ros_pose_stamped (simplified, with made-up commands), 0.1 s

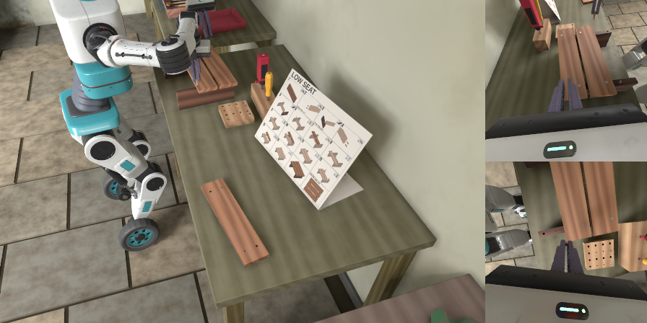R 364 -200 160, 8 15 -98, 90 -43 1, 6. L 543 101 169, -6 -70 -71, -100 8 0, 9. Base. Camera -66 -1475 998, 32 64 -70, 90 -44 0
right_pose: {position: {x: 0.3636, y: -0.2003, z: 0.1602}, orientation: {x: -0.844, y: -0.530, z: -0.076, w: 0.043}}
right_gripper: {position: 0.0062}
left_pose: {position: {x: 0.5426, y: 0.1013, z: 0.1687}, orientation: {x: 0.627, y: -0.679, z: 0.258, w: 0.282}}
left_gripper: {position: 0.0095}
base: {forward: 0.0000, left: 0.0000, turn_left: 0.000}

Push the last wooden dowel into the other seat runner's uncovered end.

right_pose: {position: {x: 0.3183, y: -0.1799, z: 0.1482}, orientation: {x: -0.808, y: -0.584, z: -0.067, w: 0.049}}
right_gripper: {position: 0.0002}
left_pose: {position: {x: 0.5424, y: 0.1012, z: 0.1689}, orientation: {x: 0.627, y: -0.679, z: 0.258, w: 0.282}}
left_gripper: {position: 0.0098}
base: {forward: 0.0001, left: 0.0001, turn_left: 0.000}
